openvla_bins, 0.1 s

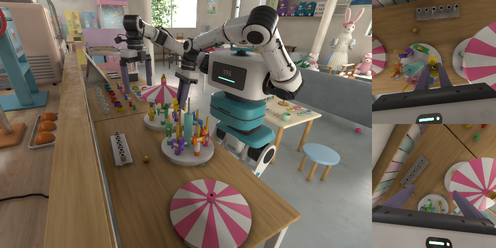R -216 -172 882, -2 88 48, 52 -40 75, 128. L -27 -89 893, -21 90 38, -47 -43 77, 24. Base. Camera 549, 2 -88 -48

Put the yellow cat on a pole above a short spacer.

128 128 128 128 128 128 255 128 132 130 128 128 128 0 128 128 128
